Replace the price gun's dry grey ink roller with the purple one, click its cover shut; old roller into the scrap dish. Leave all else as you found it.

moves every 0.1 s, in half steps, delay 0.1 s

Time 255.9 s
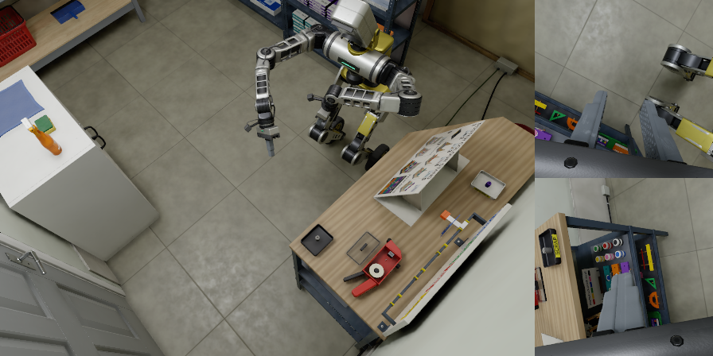C562 R473861468508574434442558557000e470827577 L529866515478597513553500585036e605799479

B454500501
B458500501
B463500501
B468500500
B473500500
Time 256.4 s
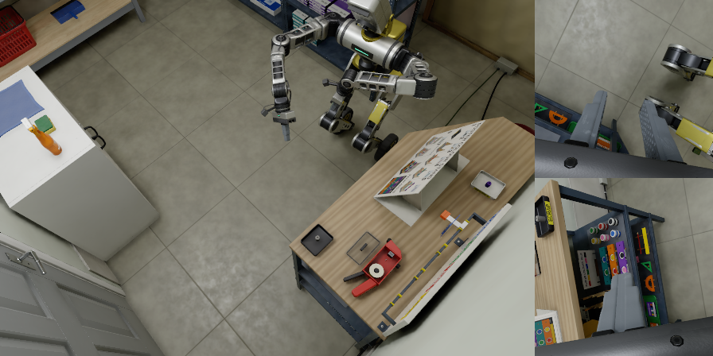C562 R490861486508574434442558557000e487827594 L545866533478597513553500585036e622799497

B478500500
R500500500 B483500500
B489500500
B494500500
hold
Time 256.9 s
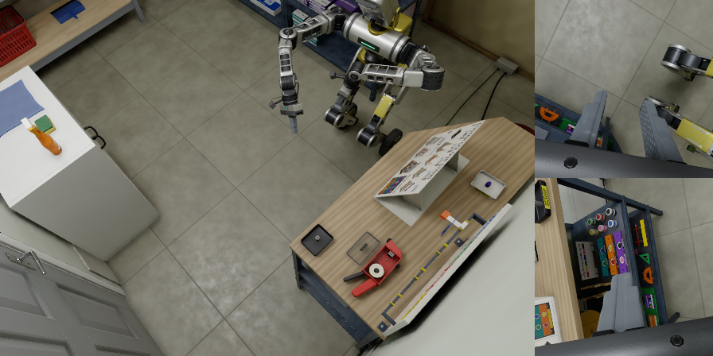C562 R497860494508574434442558557000e494827602 L553866541478597513553500585036e629799505

hold
hold
B501500504
B505500514
B512500528
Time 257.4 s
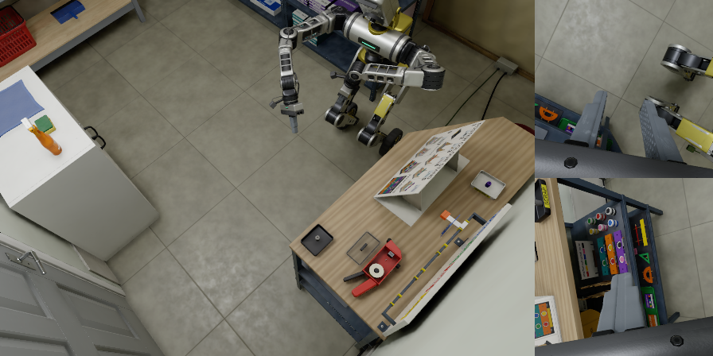C562 R497860494509574434442558557000e494827602 L553866541478597513553500585036e630799505

R502502497 B518501541
B523501553
L503500499 B526502563
R501500498 B529502570
L501500498 B531502574
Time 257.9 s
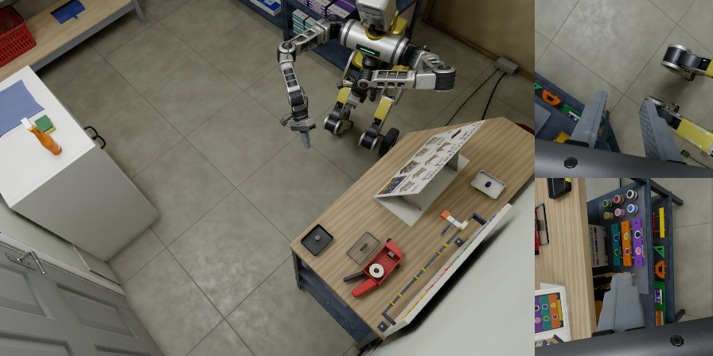C562 R513861470519574436433558547000e492827576 L560866526476597510538500592036e642799503

R503500499 B532502575
B531502573
B529502569
B526502563
B522501553
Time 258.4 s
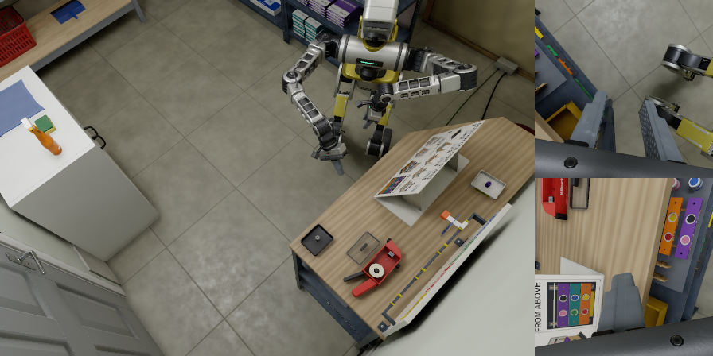C562 R546861437536574444423558527000e498827533 L576866502474597503512500599036e661799503

B517501542
R496498502 B512500529
B506500515
R495500501 L497500501
hold
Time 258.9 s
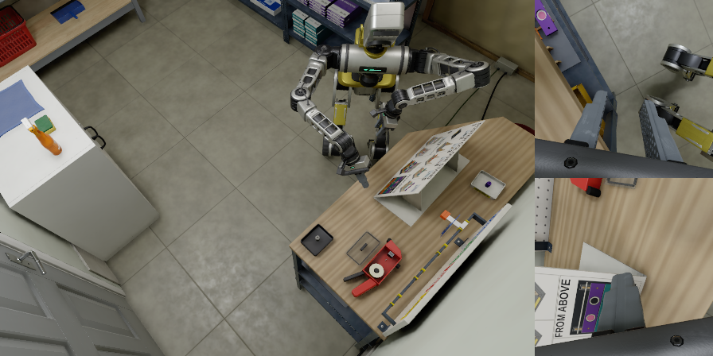C562 R567861423543574449420558516000e505827513 L587866493474597499498500600036e671799505

R500500500
hold
hold
L503500499
L520496502499498502500
L539490504499494506500
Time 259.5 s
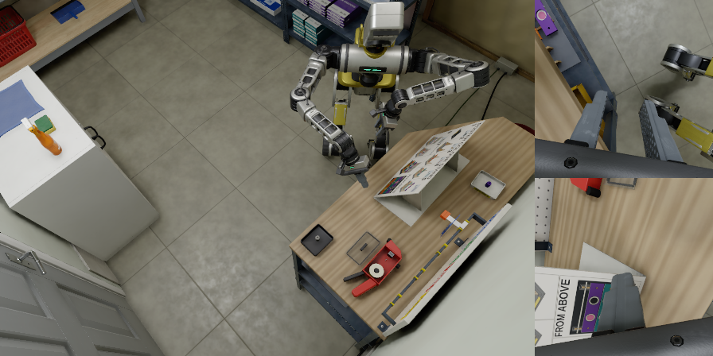C562 R566861424543574449420558516000e504827513 L587866493474597499498500600036e671799505

L566482506498492511500
L586478508497490512500
L599474509496488514500
L601474510496486514500e612558586
L603474509498486515500e600570595
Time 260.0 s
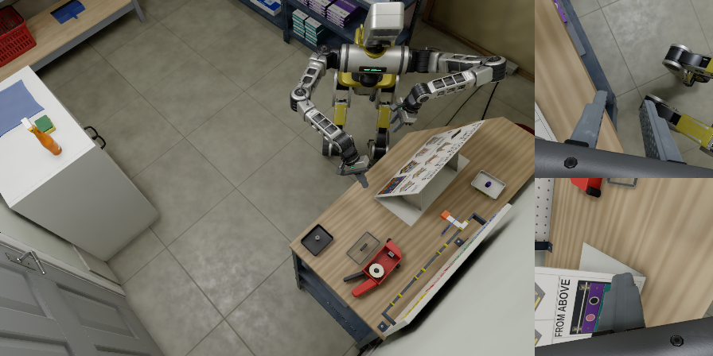C562 R566861424543574449420558516000e504827513 L605861495465594494490502599036e694806518

L603474509498486515500
L603474509496488514500
L603472509496488514500
L604472508496486514500
L604472508498486515500
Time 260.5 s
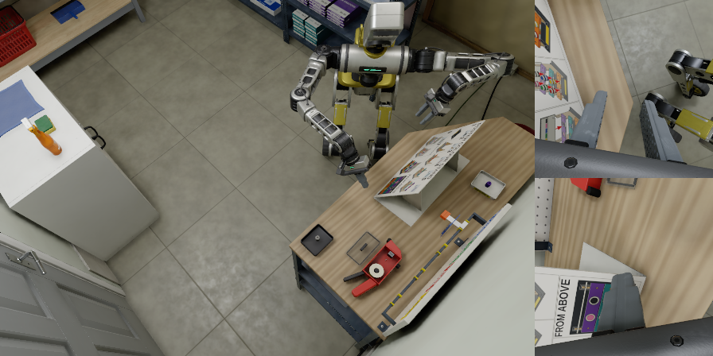C562 R566861424543574449420558516000e504827513 L633854497453587486477503597036e715830543

L606472509499486513500
L607474507497486512500e498574547
L605478499496486514500e495558541
L607486488498486515500e495538536
L607500475500482507500
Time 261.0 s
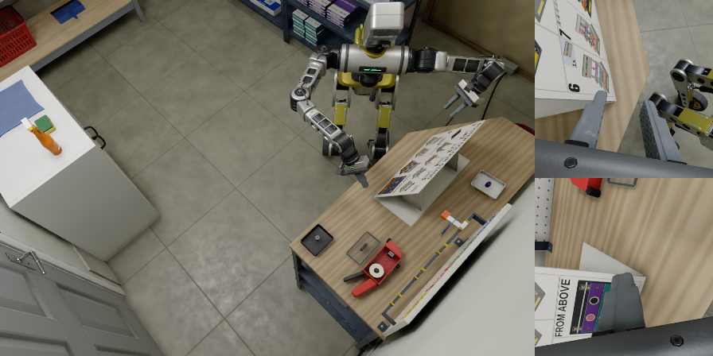C562 R566861424543574449420558516000e504827513 L661847499443579477464501593036e717851559

L605512459504478498500
L596524443506476490500
L588536433508474486500
L575542423508474486500
L564544414508474486500
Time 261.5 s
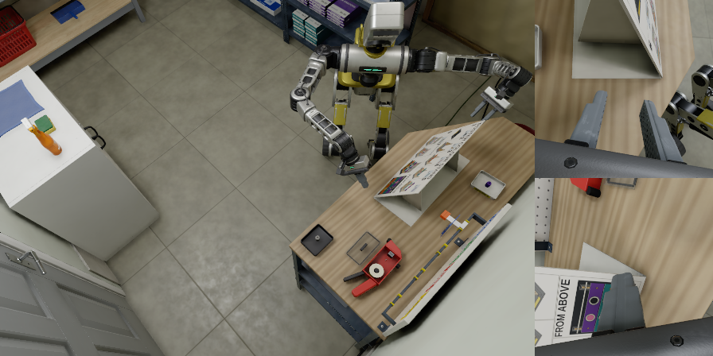C562 R566861424543574449420558516000e504827513 L687851487450581469447499585036e717851561

L548542405509478484500
L532542401512482484500
L516540401512486484500
L503536400514486485500
L495534398513488486500e468432405
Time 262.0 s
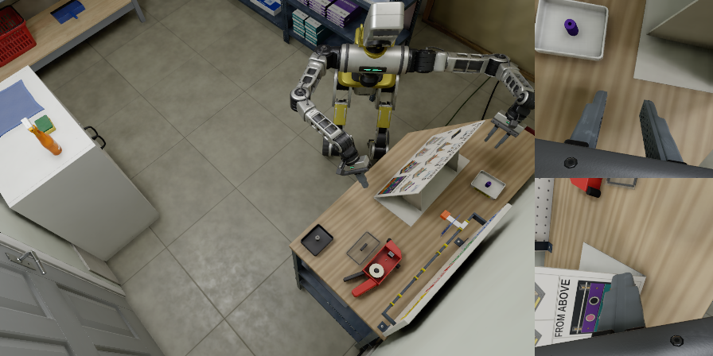C562 R566861424543574449420558516000e504827513 L698863463466589470432499574036e717837548

L492534398511488485500e457436403
L493532401511488485500
L490532406510488487500
L491526423509490489500
L493516445505494491500
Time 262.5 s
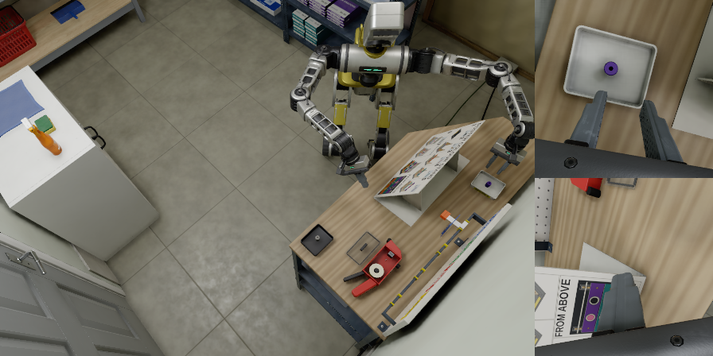C562 R566861424543574449420558516000e504827513 L696872438479595478425499566036e705823522

L495508469
hold
L499500497
hold
L499502497
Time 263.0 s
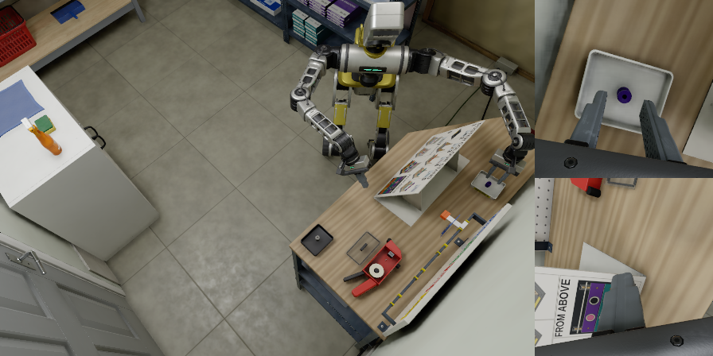C562 R566861424543574449420558516000e504827513 L695874431483596480423500564036e698823514

L498514499
L497528501
L497534501
L499534502
L499532502
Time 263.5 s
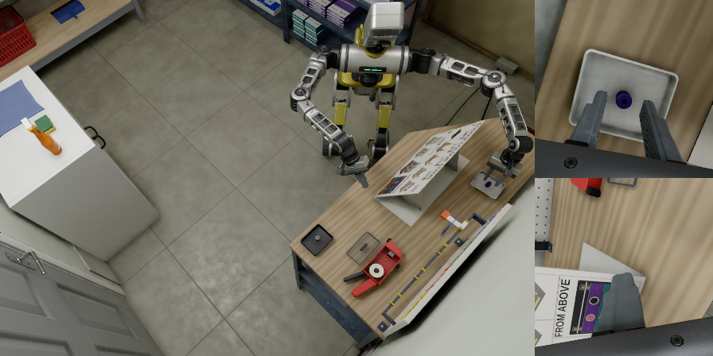C562 R566861424543574449420558516000e504827513 L695880430483596480423500564036e698824514

L500528500
L500518500
hold
hold
hold
L500500500500500500464
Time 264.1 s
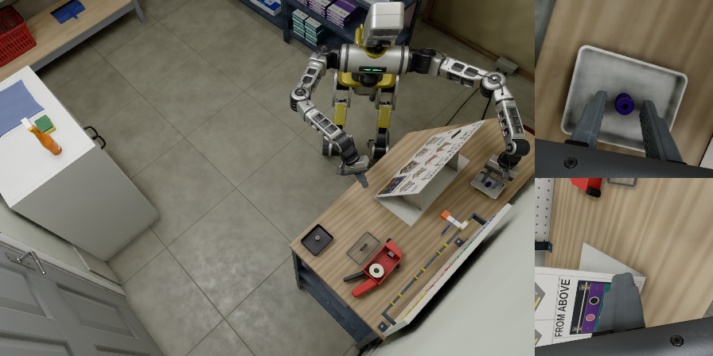C562 R566861424543574449420558516000e504827513 L695885431483596479423500564036e699826514

hold
hold
L500500500
L500488500
L500470500
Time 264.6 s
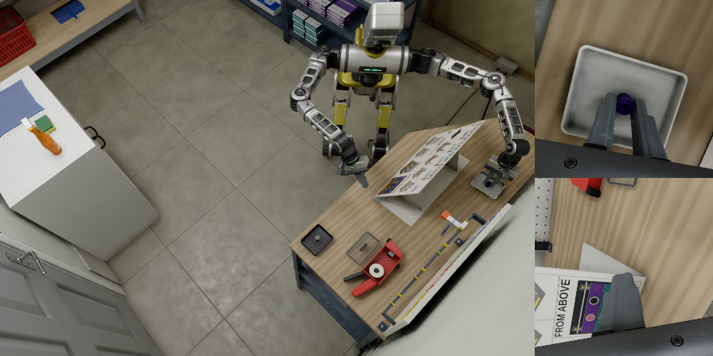C562 R566861424543574449420558516000e504827513 L695885431483596480423500564017e699826514

L501450510499500502500
L502436529498502503500
L506438557493506508500
L508452581489510510500
L511464597487512514500
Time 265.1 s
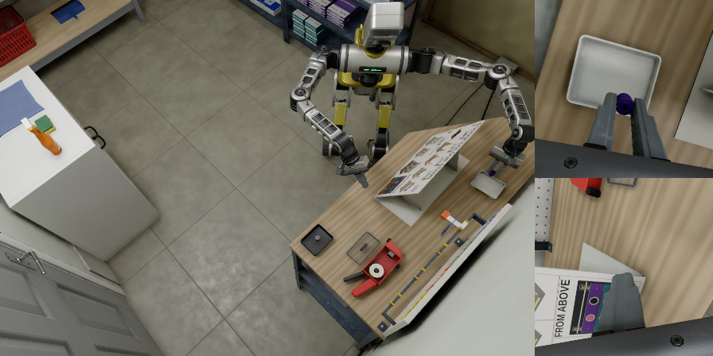C562 R566861424543574449420558516000e504827513 L696871439479595476425500566017e704824521

L509466600487512514500
L506466601489512515500
L503466601489514515500
L493464600489516515500e513568577
L479460596489516515500e505570563
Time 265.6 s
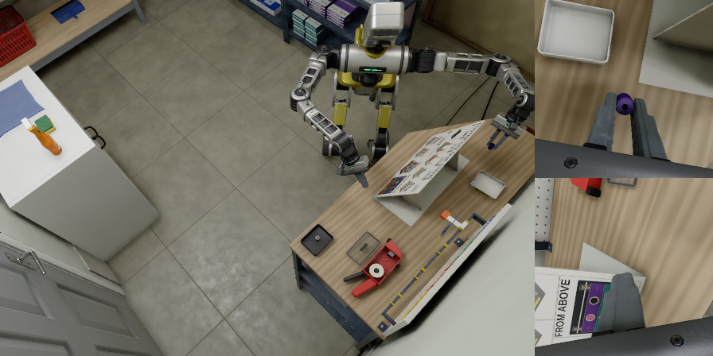C562 R566861424543574449420558516000e504827513 L698861466465588468433500574017e717837548

L463458592490520513500
L449458588493524512500
L432458581495526513500
L421460572495526513500
L412468560494526510500e497516505
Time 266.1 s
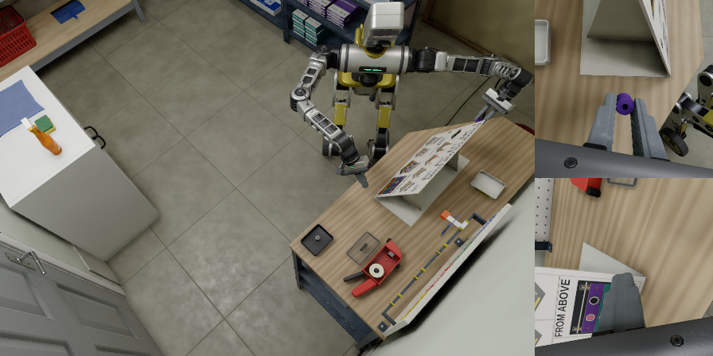C562 R566861424543574449420558516000e504827513 L685850489449580469448500585017e717851561

L403478548496524507500e499510495
L397492535499522502500
L395504522502518492500
L394516508505516487500
L395522497506516485500
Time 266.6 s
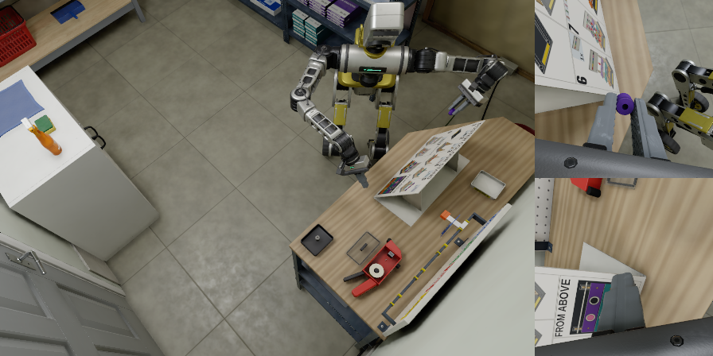C562 R566861424543574449420558516000e505827513 L659847499445580478465502594017e717851559

L396526492504514486500
L397528491504514486500
L397528491504514486500
L395528490504514486500e464402414
L394528491504512486500e449396412
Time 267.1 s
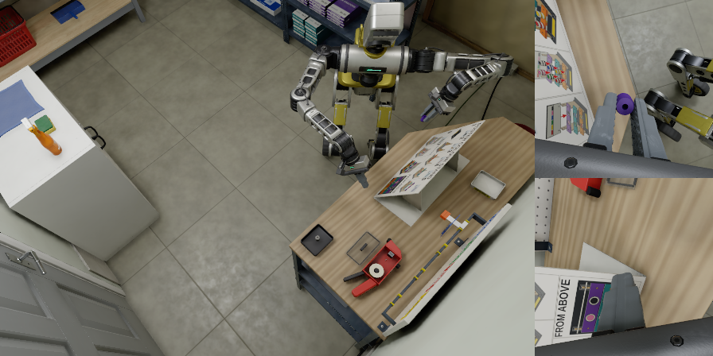C562 R566861424543574449420558516000e505827513 L631854497455588488478502598017e715831543

L397526491504512486500
L398526489504514486500
L395528490503514488500
L397528491503512488500
L401526491504512486500e386454426
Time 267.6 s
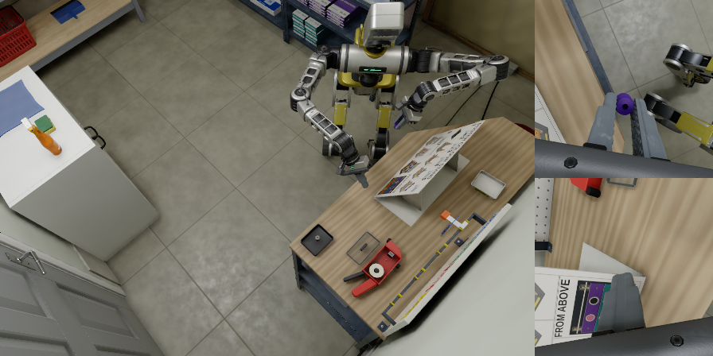C562 R566861424543574449420558516000e505827513 L604861495466594495490502599017e695807519

L414522492504510489500e394466443
L432518493502508492500
L458510496502506497500
L482504499
hold
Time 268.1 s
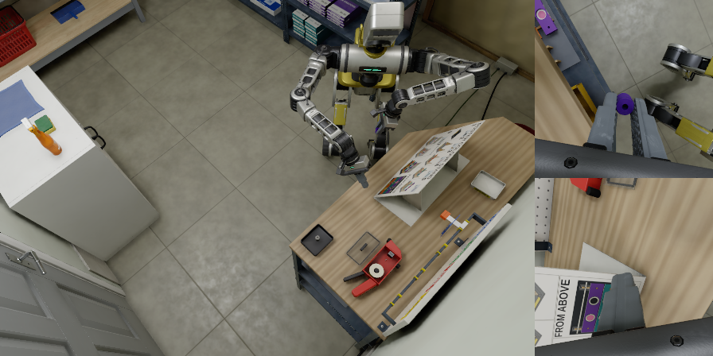C562 R566861424543574449420558516000e504827513 L587866493474597500498500600017e672800505

hold
B500500497
B501500488
B502500476
R497500501 L498502499 B504500464
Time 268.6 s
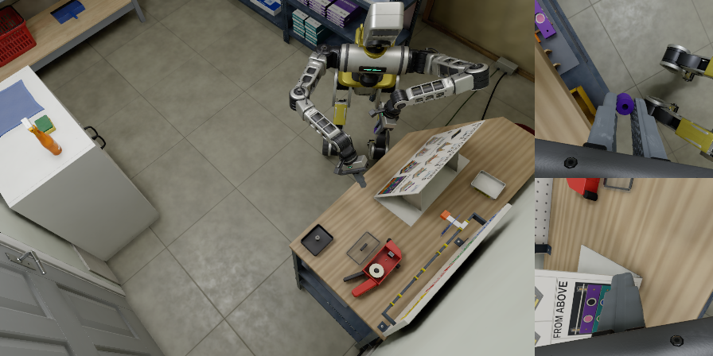C562 R563861424542574448420558518000e504827514 L585866493474597500500500600017e670800504

R497500501 B505500452
R496500500 B506500442
L497500501 B507499434
B507499429
B507499425
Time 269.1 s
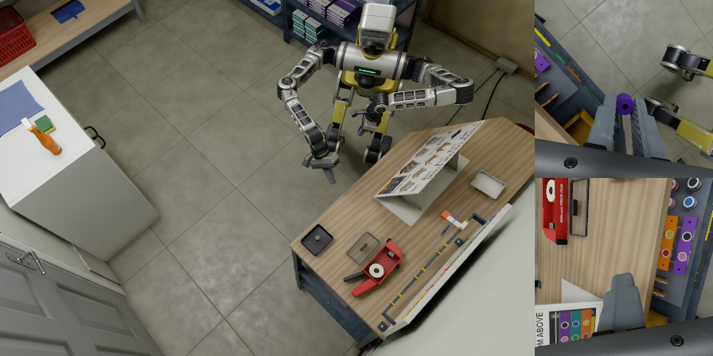C562 R529861430531574440426558534000e491827529 L565866493475597506521500598017e653800488

B508500422
B508500423
B508500426
B507499431
B506499437
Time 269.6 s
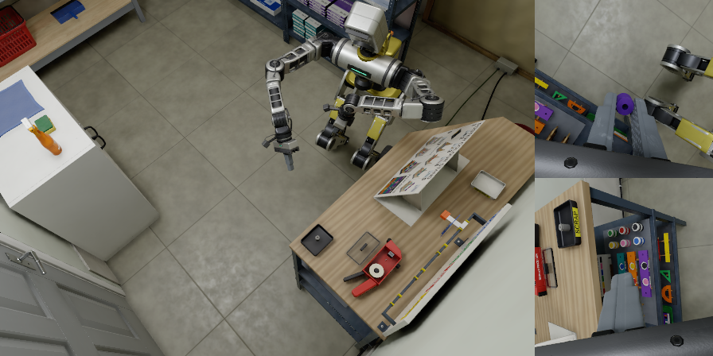C562 R487861450513574434438558553000e478827555 L540866500477597512547500588017e622800470

B505500446
B504500456
B503500468
R501500498 B502500480
L503500499 B502500492
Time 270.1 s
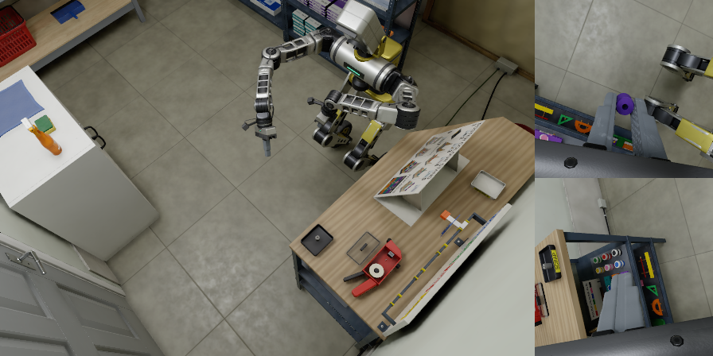C562 R466861467502574433448558563000e474827574 L526866508480597516561500579017e600800464

R504500498 L504500498 B504500499
B509500501
B517500501
L498500499 B524500500
B530500500
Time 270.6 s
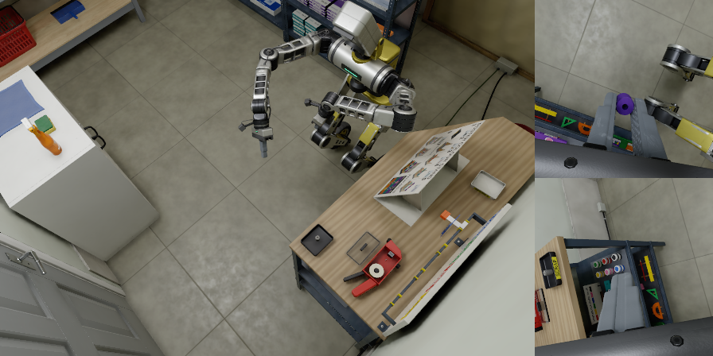C562 R462860464501574433448558563000e471827573 L522866504479597516562500579017e596800461

B536500500
B542500500
B548500500
B552500500
B557500500
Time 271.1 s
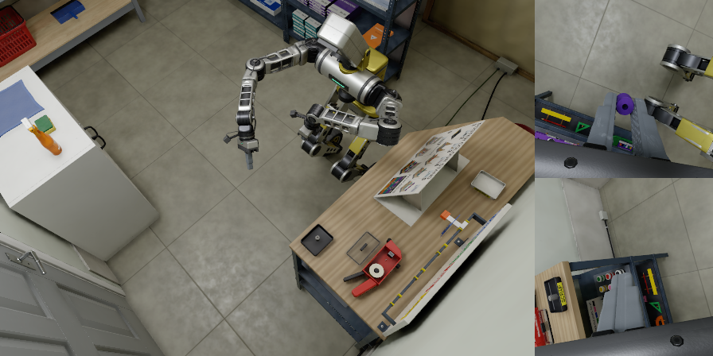C562 R445860450501574433448558563000e456827559 L506866490480597516562500579017e580800447

B561500500
B565500500
B567500500
B570500501
B572500501
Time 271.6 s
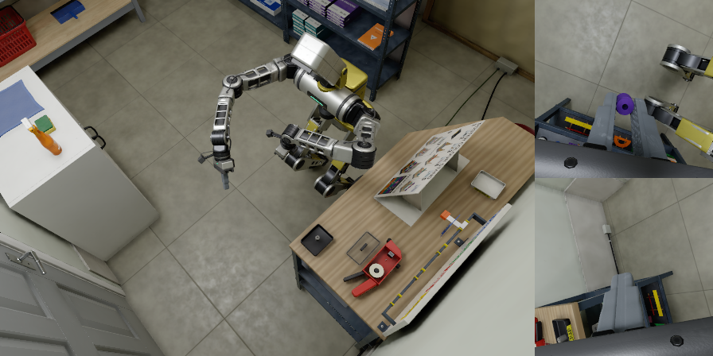C562 R420861427501574433448558563000e431827537 L480866467480597516562500579017e556800425

B573500500
B573500500
B574500500
B573500500
B572500500
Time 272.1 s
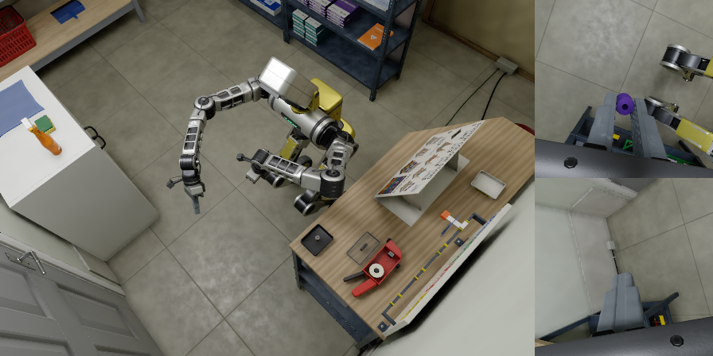C562 R390861400501574433448558563000e402827511 L451866441480597516562500579017e526800399

B570500501
B568500501
B564500500
B561500500
B557500500
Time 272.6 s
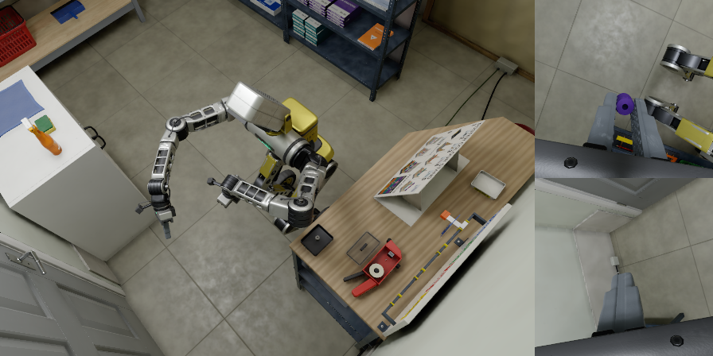C562 R363861376501574433448558563000e374827486 L423866416480597516562500579017e499800374

B552500500
B547500500
B542500500
B536500500
B530500500
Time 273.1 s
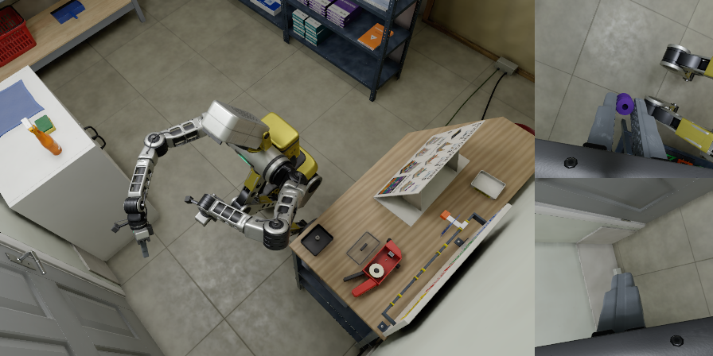C562 R344861358501574433448558563000e354827468 L404866399480597516562500579017e478800356

B523500500
B517500500
B510500500
hold
hold
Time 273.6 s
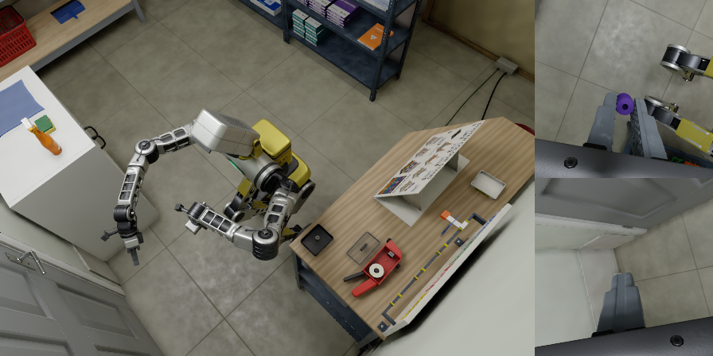C562 R337861352501574433448558563000e345827460 L397866392480597516562500579017e470800348

hold
B501500502
B501500507
B501500515
B501500523
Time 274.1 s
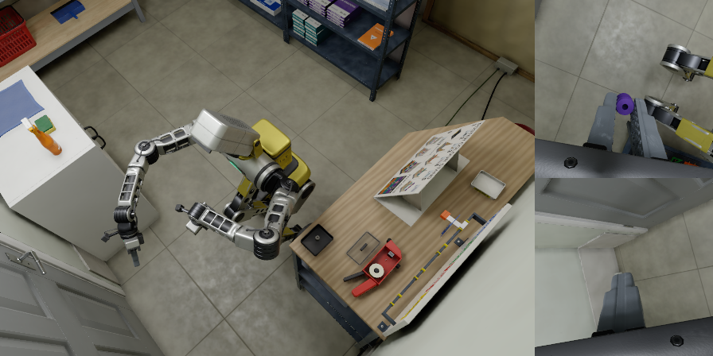C562 R338861350502574433447558562000e345827459 L398866392479597516560500580017e471800348

R501500498 B502500530
L501500498 B502500537
R503500499 B503500544
R503500499 B503500550
B503500556
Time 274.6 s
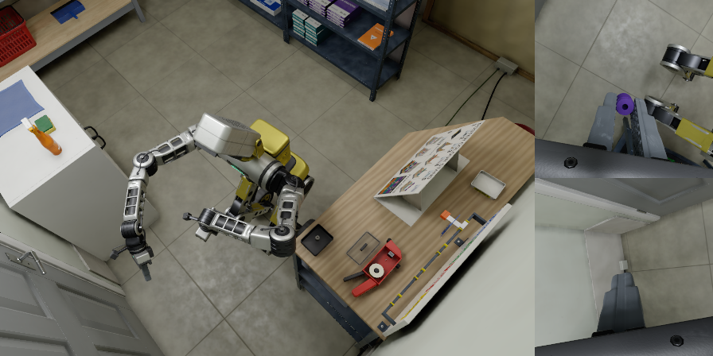C562 R353861335511574434440558555000e346827445 L407866383477597513549500587017e484800350

B503500561
B503500567
R501500498 B503501571
B504501575
B504500578
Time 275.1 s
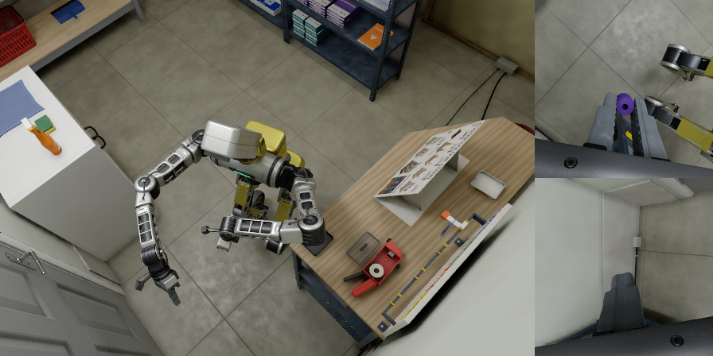C562 R386861312527574439428558539000e351827418 L426866372475597507527500596017e508800358

R500500500 B504500581
L502500501 B504500583
B504500584
B504500585
B504501585
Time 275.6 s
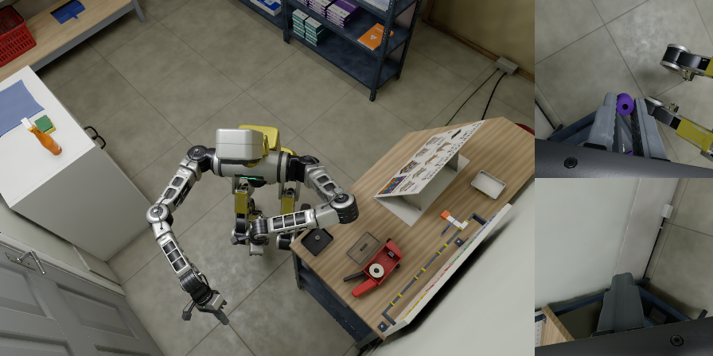C562 R433861295544574450420558515000e368827386 L453866365474597499496500600017e535800376

B504501584
B504500582
B504500580
B504500578
B504500574
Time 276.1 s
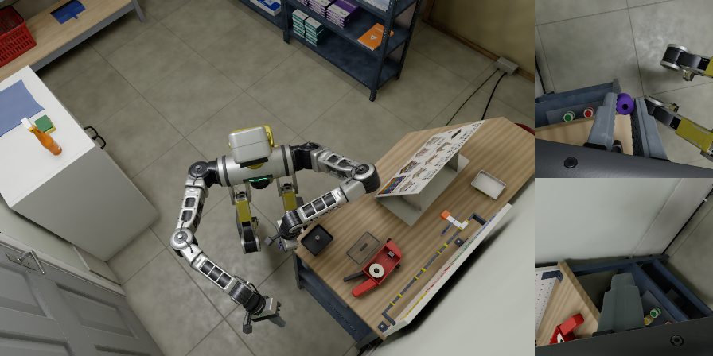C562 R484861294557574466419558490000e394827361 L481866367475597491466500594017e556800403

B504500570
B503501566
B503501561
L500500500 B503500555
R498500499 L498500499 B502500549
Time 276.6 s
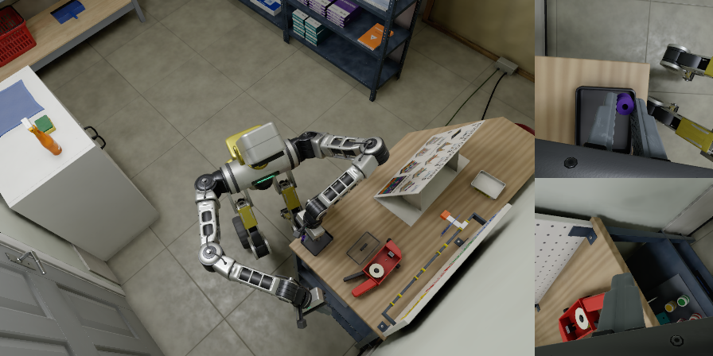C562 R523861305564574481424558470000e420827346 L502866374478596485444500583017e566800428

B502500542
B502500536
R498500499 B502500529
L498500499 B501500521
R498500499 B500500513
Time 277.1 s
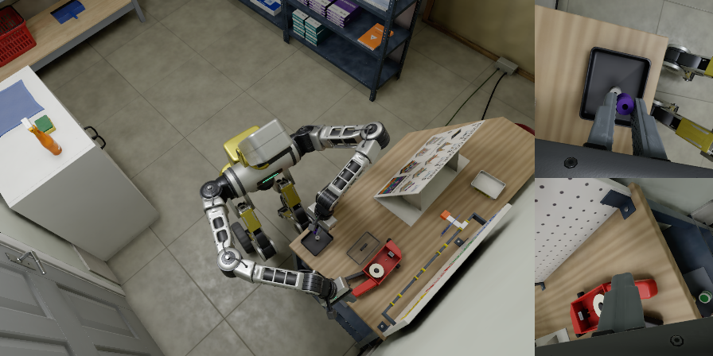C562 R543861314566574490429558460000e437827341 L513866381481597483433500574017e569800444

R497500498 B500500506
hold
hold
hold
hold
L517502494
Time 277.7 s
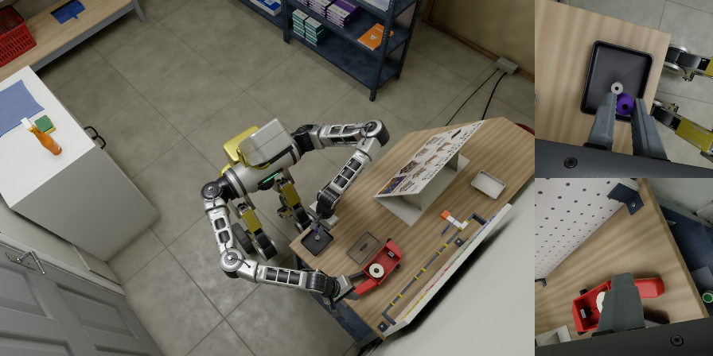C562 R545861316566574491430558459000e439827341 L514866381481597482432500573017e569800447

L536504486
L560508477
L575510470
L587510465
L591510463
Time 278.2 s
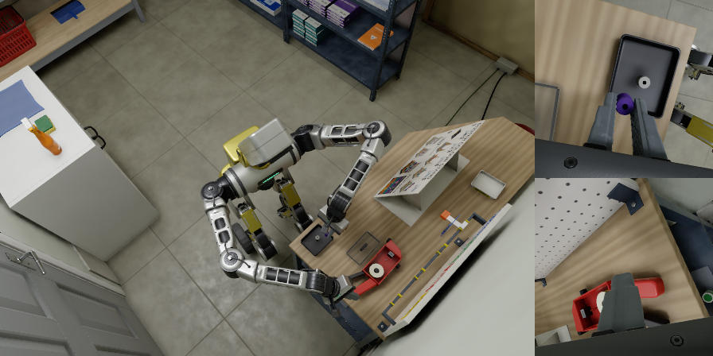C562 R545861316566574491430558459000e439827341 L526867377481597482432500573017e572805448

L591510463e508520498
L590512465
L590510465498498499500
L593512464
L591510463
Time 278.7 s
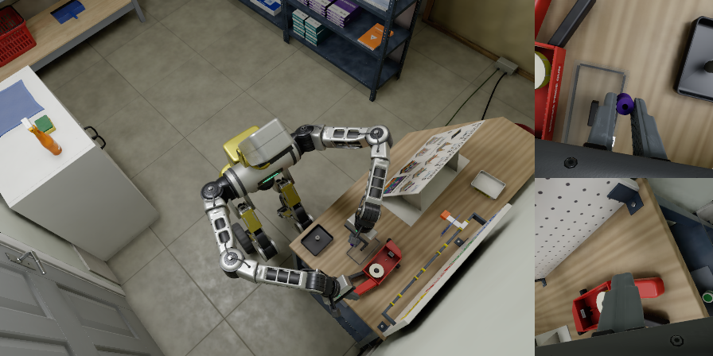C562 R545861316566574491430558459000e439827341 L550870367480596482431499573017e575811447

L588510464
L587510465
L582510467
L566508474
L546504481
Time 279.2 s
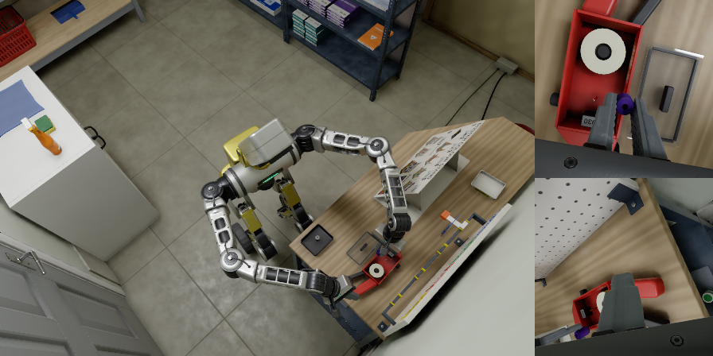C562 R545861316566574491430558459000e439827341 L574873358480596482431500572017e574818439

L525502489
hold
L500500500501498498500
hold
L500500500500500500500
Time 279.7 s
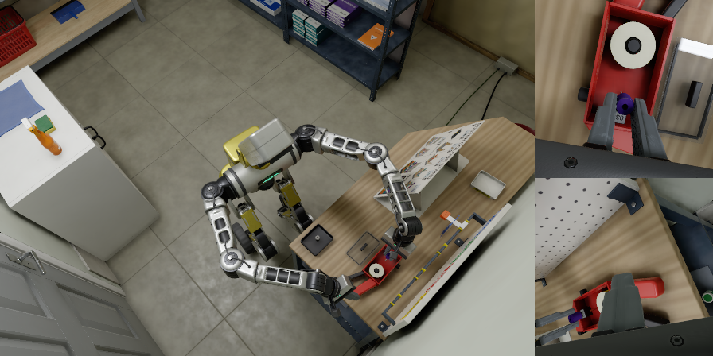C562 R545861316566574491430558459000e439827341 L580874355481597482431500572017e572820435

hold
L500500500
L500502500
L500514500
L500528500
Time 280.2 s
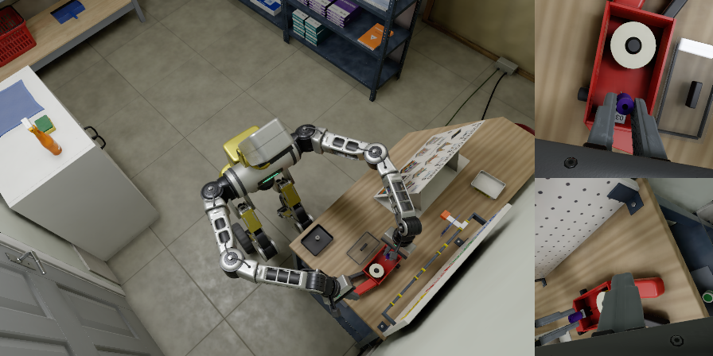C562 R545861316566574491430558459000e439827341 L580874355481597482431500572017e572820435

L500530500
L500524500
L500520500e500502496
L500520500
L500522500
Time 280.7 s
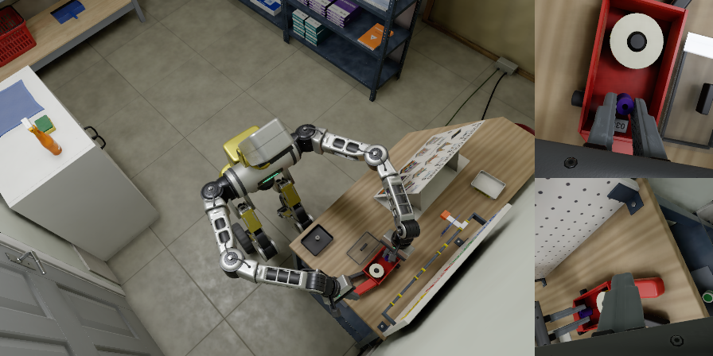C562 R545861316566574491430558459000e439827341 L580881355481597482431500572017e573823435

L500524500
L500516500
hold
hold
L500502500500500500519
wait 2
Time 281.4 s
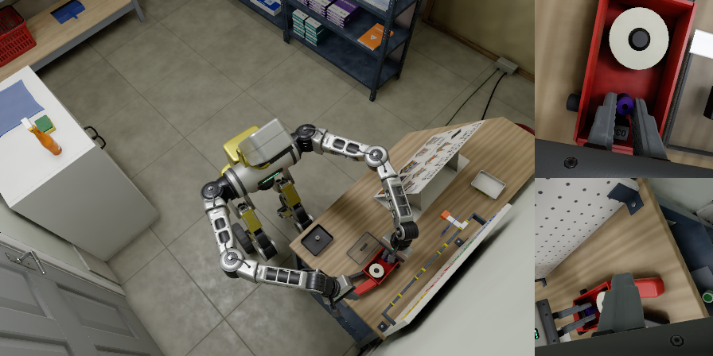C562 R545861316566574491430558459000e439827341 L580884355481597482431500572017e573824435

hold
hold
hold
R506504506 L500488500
R519510516 L500468500
